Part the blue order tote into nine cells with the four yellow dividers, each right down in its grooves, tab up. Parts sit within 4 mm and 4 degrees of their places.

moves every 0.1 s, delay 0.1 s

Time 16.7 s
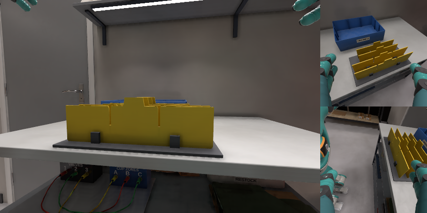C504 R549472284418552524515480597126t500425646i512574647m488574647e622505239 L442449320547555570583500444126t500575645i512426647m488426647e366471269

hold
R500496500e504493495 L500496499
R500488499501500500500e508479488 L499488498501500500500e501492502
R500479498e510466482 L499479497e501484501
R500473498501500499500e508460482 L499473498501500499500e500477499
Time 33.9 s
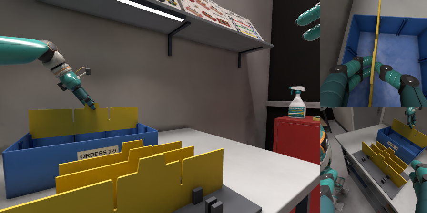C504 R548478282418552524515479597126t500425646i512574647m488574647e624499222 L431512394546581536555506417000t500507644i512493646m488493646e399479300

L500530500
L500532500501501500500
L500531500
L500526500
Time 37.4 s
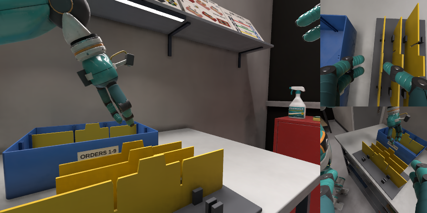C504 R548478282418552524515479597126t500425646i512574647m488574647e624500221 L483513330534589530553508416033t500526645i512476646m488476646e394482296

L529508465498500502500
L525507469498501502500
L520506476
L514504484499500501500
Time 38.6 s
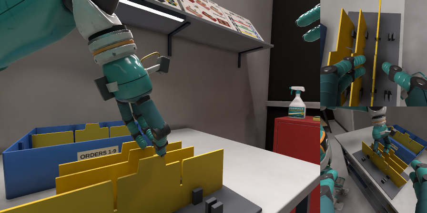C504 R548478282418552524515479597126t500425646i512574647m488574647e624500221 L496522310531591527552507415026t500522645i512479646m488479646e406488303

L500521499i500504500m500504500
L500518499t500496500i500504500m500504500
L500511500t500496500i500504500m500504500
L500506500i500504500m500504500
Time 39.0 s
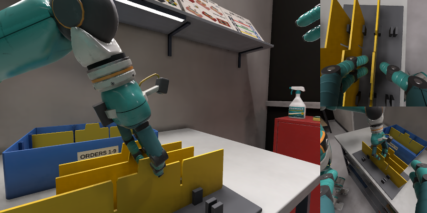C504 R548478282418552524515479597126t500425646i512574647m488574647e624500221 L496530310531591527552507415017t500518645i512484646m488484646e405492301

L500503500t500496500i500504500m500504500
Li500504500m500504500
Lt500496500i500504500m500504500
Lt500496500i500504500m500504500
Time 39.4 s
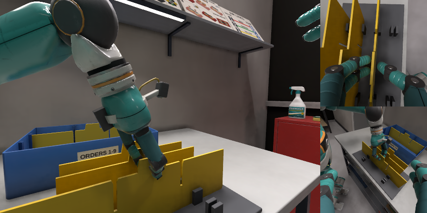C504 R548478282418552524515479597126t500425646i512574647m488574647e624500221 L496531310531591527552507415008t500514645i512488646m488488646e405492301

Li500504500m500504500
Lt500496500i500504500m500504500
Li500504500m500504500
Lt500501500i500502500m500505500
Lt500490495i500508496m500508496
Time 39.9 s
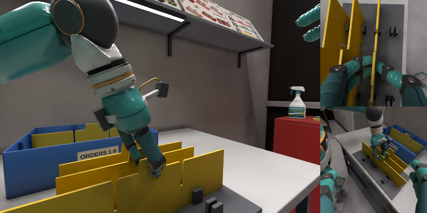C504 R548478282418552524515479597126t500425646i512574647m488574647e624500221 L496530310531591527552507415001t500511645i512492647m488492647e405492301

Lt500479488i500516491m500515491
L500499500t500471482i500521488m500521488
L500490500
L500480500
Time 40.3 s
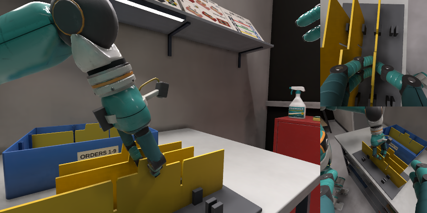C504 R548478282418552524515479597126t500425646i512574647m488574647e624500221 L496530310531591527552507415000t500509644i512494645m488494646e405491301

L500469500
L500460499
L500453499
L500451501
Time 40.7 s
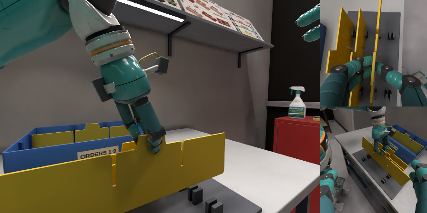C504 R548478282418552524515479597126t500425646i512574647m488574647e624500221 L496518310531591527552508415000t500509644i512494645m488494646e406485303

L495454506
L488462513
L479477525499500500500
L471492535
